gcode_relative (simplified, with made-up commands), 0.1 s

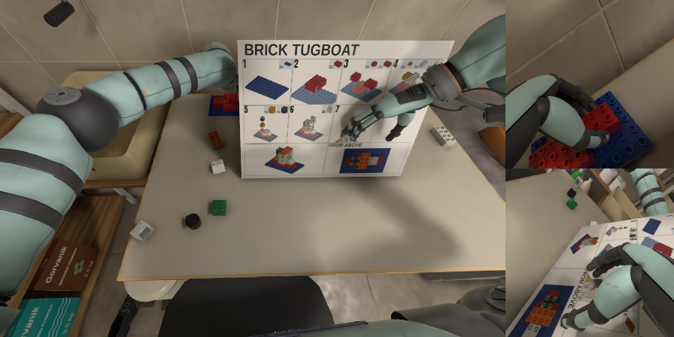R 398 -299 1030, 0 0 -100, 17 99 0, 64, tips 12 0 105, 17 78 106, 3 77 106. L 680 -48 927, -2 -27 -96, -100 9 -1, 26, tips 12 -19 104, 18 -57 105, 3 -58 105. Base. Camera 144 -10 1336, 54 -7 -84, -11 -99 1

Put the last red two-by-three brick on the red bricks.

T1 G91 G1 X-0.4 Y0.2 Z0.2 A0.0 B0.0 C0.0 S64.5
T2 G91 G1 X-0.1 Y-0.1 Z-2.5 A0.0 B0.0 C0.0 S10.9
T2 M100 (thumb) 0.0 -1.2 0.0
